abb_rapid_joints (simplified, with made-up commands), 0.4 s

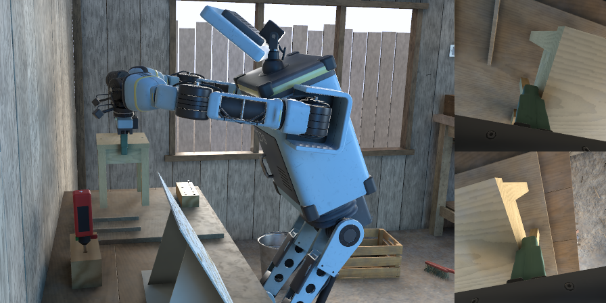R joints 118 47 -88 81 -82 93 -146, 571 -305 1024, -1 12 -99, 1 -99 -12, 0. L joints 120 -6 -92 53 102 -85 60, 567 -86 1023, 0 -14 -99, 3 -99 14, 0. Torso joints 440. Base. Camera 624 1717 1405, -21 -95 -21, -98 21 2
T_ROB_R: MoveAbsJ [117.7,46.8,-87.8,80.6,-81.8,93.1,-146.0], v10, fine, tool0;
T_ROB_R: g_MoveTo 0.0;
T_ROB_L: MoveAbsJ [120.2,-5.6,-92.5,53.1,101.8,-85.1,60.4], v10, fine, tool0;
T_ROB_L: g_MoveTo 0.0;
Set_torso [439.8];
Set_base [0.0,0.0,0.0];

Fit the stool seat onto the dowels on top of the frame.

T_ROB_R: MoveAbsJ [118.3,46.1,-87.0,80.6,-80.7,93.8,-145.8], v40, fine, tool0;
T_ROB_R: g_MoveTo 0.1;
T_ROB_L: MoveAbsJ [120.9,-6.2,-91.5,52.8,102.2,-85.2,60.6], v50, fine, tool0;
T_ROB_L: g_MoveTo 0.2;
Set_torso [441.0];
Set_base [-0.2,0.0,0.0];
